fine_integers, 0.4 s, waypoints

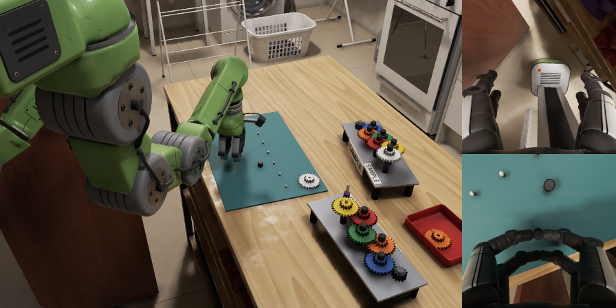R 570 -143 22, 0 0 -100, -97 -26 0, 9, tips 19 -14 131, 18 12 130, -18 6 130, -18 -6 130. L 363 139 106, 0 0 -100, 0 -100 0, 126, tips 18 74 147, 18 -74 147, -18 -74 147, -18 74 147. Base. Camera -285 -589 762, 70 37 -61, 44 -90 -4
56964,-14257,2205,-24890,19135,-15,925,1852,-1353,13062,1842,1173,13037,-1842,613,12971,-1842,-573,12987,36292,13885,10570,31414,1,-36,12610,1842,7401,14657,1842,-7409,14653,-1842,-7409,14653,-1842,7409,14653,0,0,0

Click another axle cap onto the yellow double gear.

51238,-26720,8978,-22756,21658,10,0,1852,-972,12862,1842,525,12746,-1842,97,12710,-1842,-58,12723,36254,13858,10584,31415,1,-15,12610,1842,7402,14656,1842,-7410,14652,-1842,-7410,14652,-1842,7410,14652,0,-2,1
